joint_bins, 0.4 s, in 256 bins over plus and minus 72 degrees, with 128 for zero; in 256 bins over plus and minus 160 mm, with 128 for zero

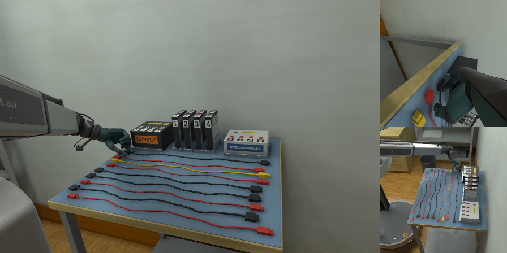R joints -34 71 245 -59 -76 32, 705 232 17, -10 -80 -60, 99 -3 -13, 15, tips 15 24 122, 15 71 123, 6 37 87, -9 31 78, -19 32 70. Torso joints 700. Base. Camera 1 -329 386, 88 35 -31, 34 -94 -9

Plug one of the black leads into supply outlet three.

125 131 132 125 125 132 40 128 128 128 128 128 128 128 128 128 128 128 128 128 128 128 128 128 128 128
